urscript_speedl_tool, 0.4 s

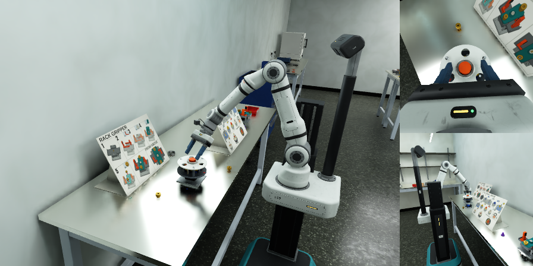R -12 621 1288, -49 77 -42, -67 -2 75, 69. Base. Camera 763, 1 36 93, 100 -4 0

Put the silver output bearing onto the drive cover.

speedl(in_tool([-0.001, 0.179, -0.060, -0.30, -0.02, 0.34]), a=5)
rq_move(96)
set_base([0.000, 0.000, 0.000])
